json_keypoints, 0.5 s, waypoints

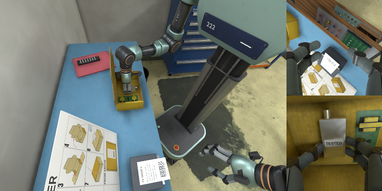R 376 -276 25, 0 -1 -100, 47 88 -1, 37, tips 0 -28 145, 12 27 146, -12 27 147. L 371 248 152, 14 -57 -81, 10 82 -56, 50, tips 0 34 146, 12 -33 146, -12 -33 147. Base. Camera 638 169 662, -39 -44 -81, -80 60 6
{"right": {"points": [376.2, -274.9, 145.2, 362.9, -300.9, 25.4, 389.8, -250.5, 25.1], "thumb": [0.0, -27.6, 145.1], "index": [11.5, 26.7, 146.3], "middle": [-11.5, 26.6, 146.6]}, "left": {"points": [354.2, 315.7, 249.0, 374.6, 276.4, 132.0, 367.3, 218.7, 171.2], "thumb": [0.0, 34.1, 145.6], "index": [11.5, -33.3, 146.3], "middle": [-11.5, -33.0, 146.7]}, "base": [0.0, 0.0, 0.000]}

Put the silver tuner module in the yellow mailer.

{"right": {"points": [374.9, -274.4, 141.1, 361.0, -301.8, 21.2, 389.4, -248.5, 21.0], "thumb": [0.0, -30.0, 145.3], "index": [11.5, 28.8, 146.3], "middle": [-11.5, 28.8, 146.6]}, "left": {"points": [354.1, 315.4, 249.1, 374.5, 276.1, 132.1, 367.2, 218.3, 171.4], "thumb": [0.0, 34.2, 145.5], "index": [11.5, -33.4, 146.2], "middle": [-11.5, -33.4, 146.6]}}
